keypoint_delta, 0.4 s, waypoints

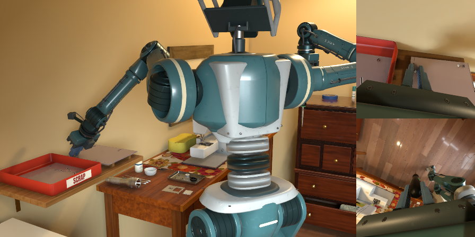R 501 177 1443, 0 100 0, 21 0 -98, 25. L -407 419 1342, -54 75 38, 58 0 82, 12. Base. Camera 1382, 0 21 98, 100 2 0

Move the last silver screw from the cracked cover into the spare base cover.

R500500500505500476494500525 L500485500503499504497499497 B500500500
